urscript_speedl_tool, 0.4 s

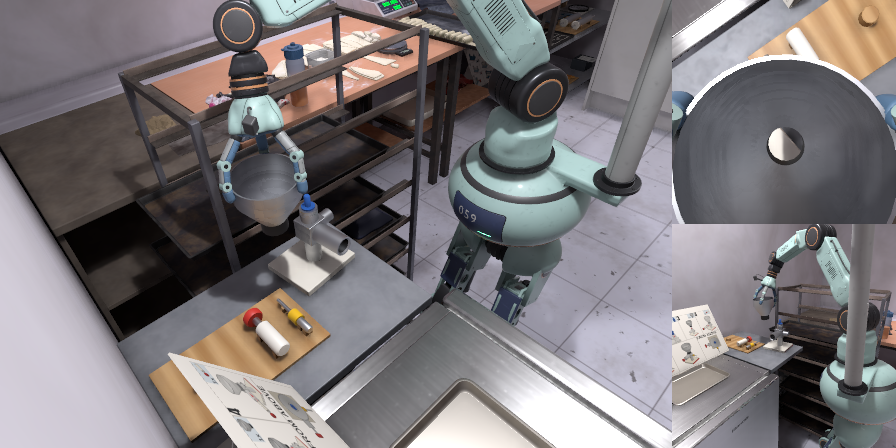R -149 457 648, 6 94 -33, -92 18 36, 119, tips 0 -69 148, 57 34 147, -58 34 147. Base. Camera 743, -4 65 76, 100 6 0

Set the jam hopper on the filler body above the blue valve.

speedl(in_tool([-0.178, -0.055, -0.120, 0.38, -0.03, -0.88]), a=5)
rq_move(68)
set_thumb([0.000, 0.000, 0.000])
set_index([0.000, 0.000, 0.000])
set_middle([0.000, 0.000, 0.000])
set_base([0.000, 0.000, 0.000])
